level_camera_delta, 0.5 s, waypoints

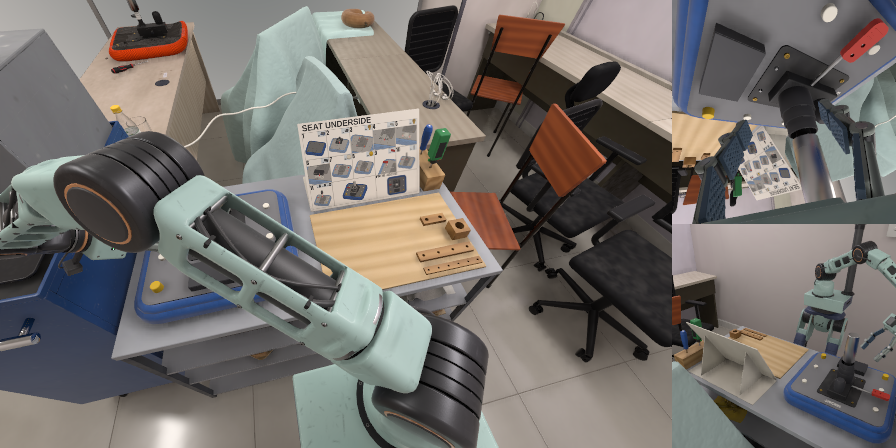R -409 557 407, 33 77 55, -86 0 51, 90. Base. Camera 771, 0 78 62, 100 0 0

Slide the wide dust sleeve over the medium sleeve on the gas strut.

R490484469500500500500 B500500500
